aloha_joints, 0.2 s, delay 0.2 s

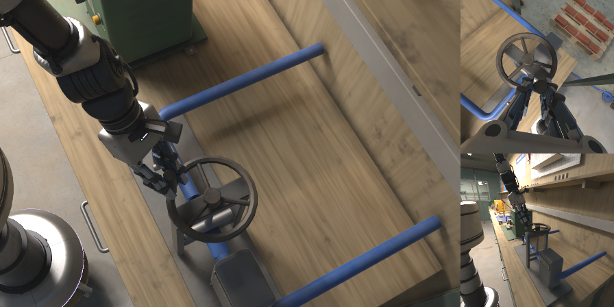R joints 67 34 127 -98 19 -45, 132 -457 1214, -15 -45 -88, -95 31 1, 21. Torso joints 376. Camera -147 -585 2078, 38 4 -92, 30 -95 8
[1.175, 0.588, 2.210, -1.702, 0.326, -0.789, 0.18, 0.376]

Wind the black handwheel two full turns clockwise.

[1.083, 0.671, 2.024, -1.506, 0.312, -1.042, 0.00, 0.376]
